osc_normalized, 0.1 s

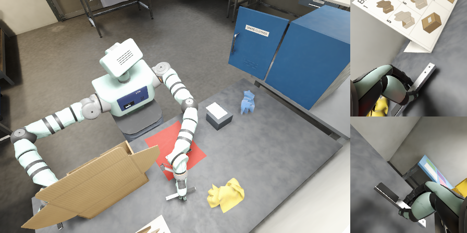R 429 -594 44, 0 0 -100, -3 -100 0, 12, tips 13 25 104, 17 48 105, 3 50 105. L 686 -52 35, 0 0 -100, -92 39 0, 11, tips 15 -26 104, 17 -50 105, 3 -48 105. Base. Camera 884 -138 925, -54 28 -79, 54 84 -7

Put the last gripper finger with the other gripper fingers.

[-0.024, -0.012, 0.073, 0.000, 0.000, 0.000, 1.00, 0.000, 0.000, 0.000, 0.000, 0.000, 0.000, 0.000, 0.000, 0.000, -0.021, 0.052, 0.034, 0.000, 0.000, 0.000, 1.00, 0.000, 0.000, 0.000, 0.000, 0.000, 0.000, 0.000, 0.000, 0.000, 0.000, 0.000, 0.000]
